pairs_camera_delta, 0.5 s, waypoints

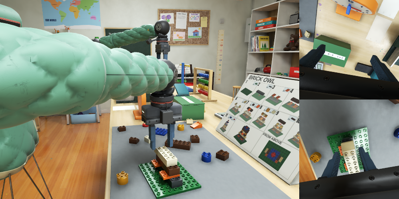R 36 134 614, 1 98 22, 94 -8 32, 45. L 72 -202 1188, 1 98 22, -26 -21 94, 110. Camera 358, -1 -98 -22

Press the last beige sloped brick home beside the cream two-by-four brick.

R: position x=+27 y=-45 z=+60 rotation rx=+0.0 ry=-0.3 rz=-0.2 | L: position x=+0 y=+0 z=+0
